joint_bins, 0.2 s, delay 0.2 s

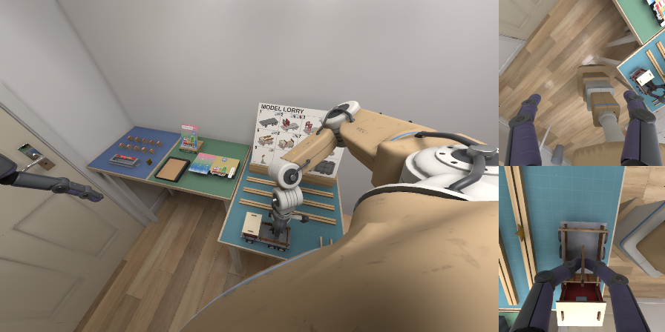R joints 69 44 -116 122 -61 -34 32, 215 -275 930, -1 1 -100, -65 76 1, 0, tips 0 -6 146, 0 8 146. L joints 131 15 -106 94 -84 39 -105, 376 161 1306, 0 0 -100, 0 -100 0, 126, tips 0 75 146, 0 -74 147. Torso joints 701. Base. Head -36 48. Camera 79 -48 1569, 54 -39 -75, -59 -81 0

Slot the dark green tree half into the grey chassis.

127 128 128 127 129 128 126 0 128 128 128 128 128 128 128 128 128 128 128 128 128 255 128 128 128 128 128 128 128 128 128 128 128 128
